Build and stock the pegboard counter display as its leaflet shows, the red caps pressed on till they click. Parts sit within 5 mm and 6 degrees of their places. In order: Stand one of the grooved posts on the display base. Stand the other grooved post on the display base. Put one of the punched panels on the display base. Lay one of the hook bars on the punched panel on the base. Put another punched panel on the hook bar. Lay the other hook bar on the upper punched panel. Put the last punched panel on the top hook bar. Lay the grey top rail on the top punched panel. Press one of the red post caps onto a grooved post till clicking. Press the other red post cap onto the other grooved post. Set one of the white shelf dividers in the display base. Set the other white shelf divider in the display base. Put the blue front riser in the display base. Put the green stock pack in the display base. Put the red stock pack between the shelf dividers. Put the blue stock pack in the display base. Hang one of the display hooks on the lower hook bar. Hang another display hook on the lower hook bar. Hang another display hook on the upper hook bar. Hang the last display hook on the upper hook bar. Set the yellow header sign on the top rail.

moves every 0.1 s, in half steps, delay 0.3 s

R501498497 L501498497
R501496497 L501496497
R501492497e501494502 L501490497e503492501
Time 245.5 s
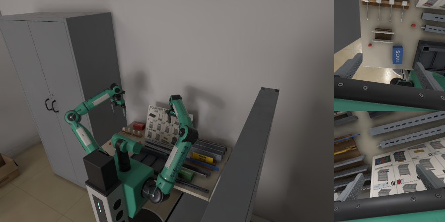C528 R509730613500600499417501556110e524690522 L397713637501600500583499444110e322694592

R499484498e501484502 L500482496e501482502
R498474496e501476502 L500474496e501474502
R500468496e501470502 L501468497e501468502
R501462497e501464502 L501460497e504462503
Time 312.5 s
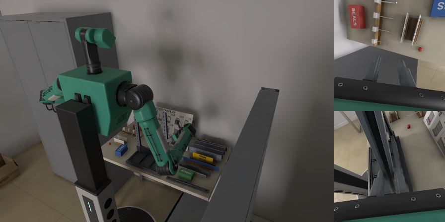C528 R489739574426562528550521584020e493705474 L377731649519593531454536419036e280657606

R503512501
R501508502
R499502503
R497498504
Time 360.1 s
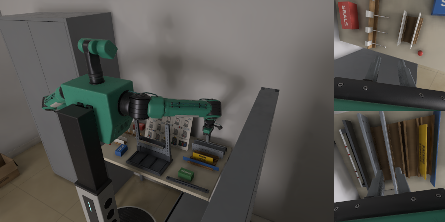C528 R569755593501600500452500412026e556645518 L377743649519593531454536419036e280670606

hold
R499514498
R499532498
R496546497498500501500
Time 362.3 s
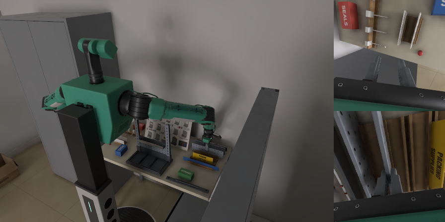C528 R568777593499600499452499412008e550659526 L377743649519593531454536419036e280670606

R499478498
hold
hold
hold
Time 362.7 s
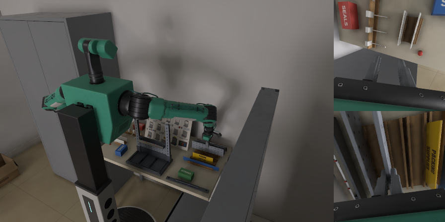C528 R568771593499600499452499412008e552655523 L377743649519593531454536419036e280670606

hold
R496480497e504484503
R496462497
R491438495501500497500
R480420492503500496500
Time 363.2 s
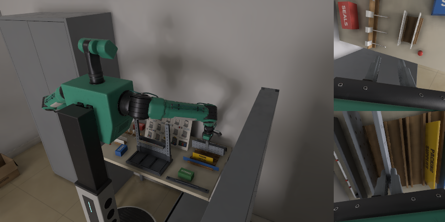C528 R568770593499600499452499412008e552655523 L377743649519593531454536419036e280670606

R466408490505500496500
R454410487505500496500e520440464
R443414487505500496500
R434418492503500496500
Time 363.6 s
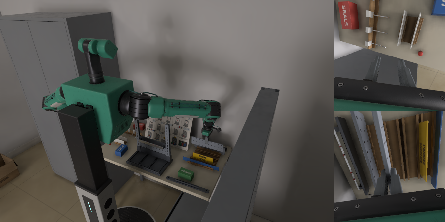C528 R566758592501600500452501412008e556646518 L377743649519593531454536419036e280670606

R428424497503500496500
R423428501503500496500
R420432505504500498500
R419434506504500498500e499476512
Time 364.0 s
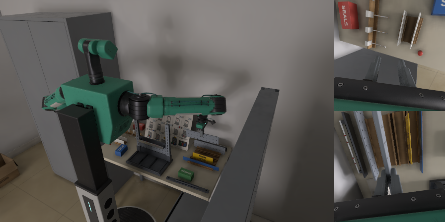C528 R554739590505600504452506413008e560634509 L377743649519593531454536419036e280670606

R417438507504500498500e497474521
R416440509e495476531
R414442510502500499500e493482537
R412442511e491480542 Le501500502
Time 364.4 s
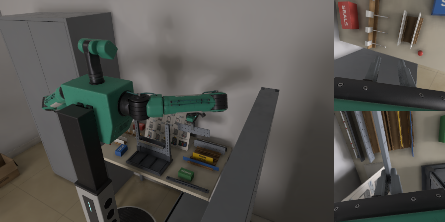C528 R537724591507600507452509413008e560628508 L377743649519593531454536419036e280670606

R411444509502500499500e488478548
R410444507
R410446506503500501500
R410448506
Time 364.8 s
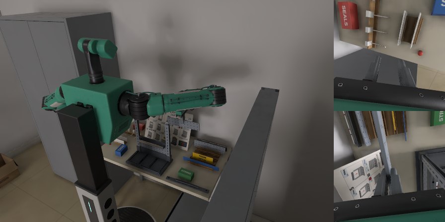C528 R519711594509599508452511413008e559623515 L377743649519593531454536419036e280670606

R410450501501498502500
R408450498501498502500e475474559
R409448495504500503500e469468559
R411448494
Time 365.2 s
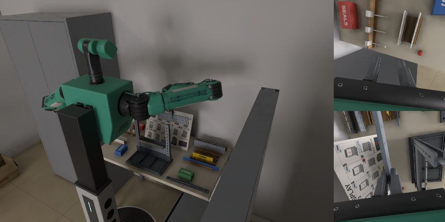C528 R499700596509599510452513413008e556619526 L377743649519593531454536419036e280670606

R418448495
R429452494
R449460496503498501500
R467472496
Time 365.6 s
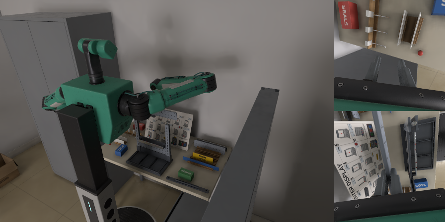C528 R479689596508599511452514413008e550612539 L377743649519593531454536419036e280670606

R485484496
hold
hold
hold
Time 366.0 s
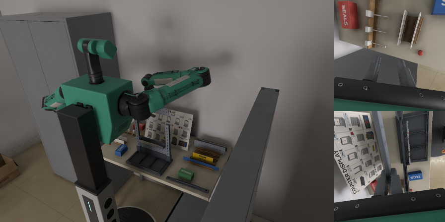C528 R467681596507599512452514413008e544608547 L377744649519593531454536419036e280670606

hold
hold
R502498495
hold
hold
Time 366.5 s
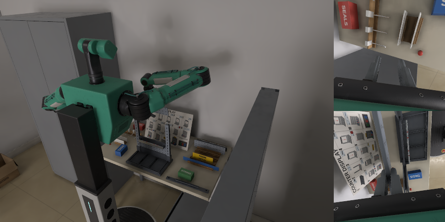C528 R466680596507599512452514413008e544608547 L377744649519593531454536419036e280670606

hold
R496504487
R489510477500502500500
R486516471
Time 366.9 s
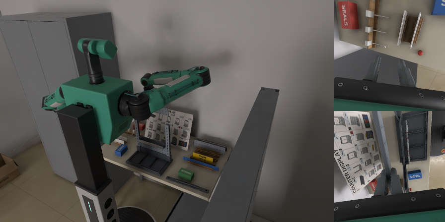C528 R466680596507599512452514413008e544608547 L377743649519593531454536419036e280670606

R486522471
R491526477
R495526485
R498522492
